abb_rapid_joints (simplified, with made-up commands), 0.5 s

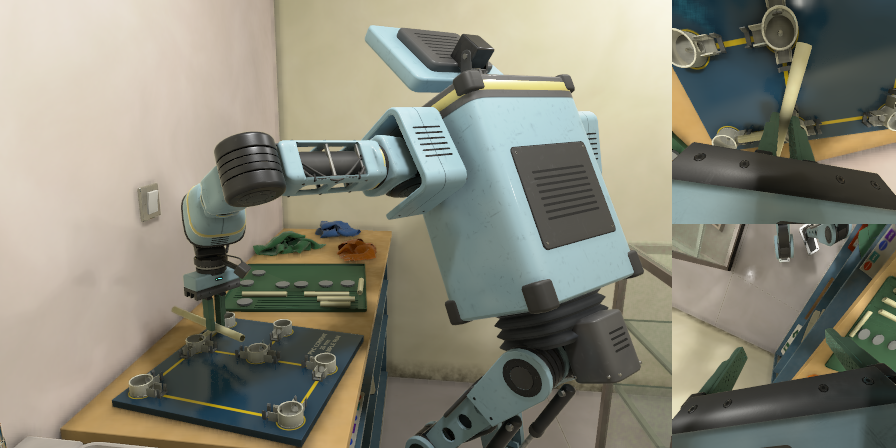R joints 106 45 -60 140 102 -110 95, 318 -181 1006, 0 0 -100, 0 100 0, 110. L joints 81 101 -84 109 -94 62 -154, 304 571 801, -1 1 -100, -28 96 1, 15. Torso joints 405. Base. Camera -659 883 1249, 81 -53 -23, -55 -83 -2
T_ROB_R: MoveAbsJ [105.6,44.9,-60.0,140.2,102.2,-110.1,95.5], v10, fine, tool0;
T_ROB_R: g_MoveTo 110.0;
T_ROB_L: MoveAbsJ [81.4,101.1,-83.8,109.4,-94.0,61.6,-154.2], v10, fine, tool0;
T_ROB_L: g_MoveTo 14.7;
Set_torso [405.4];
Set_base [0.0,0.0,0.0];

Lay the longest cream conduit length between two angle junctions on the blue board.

T_ROB_R: MoveAbsJ [105.6,44.9,-60.0,140.3,102.3,-110.1,95.6], v200, fine, tool0;
T_ROB_L: MoveAbsJ [81.4,101.2,-83.8,109.5,-94.0,61.7,-154.2], v400, fine, tool0;
T_ROB_L: g_MoveTo 6.3;
Set_base [4.4,-7.5,15.4];
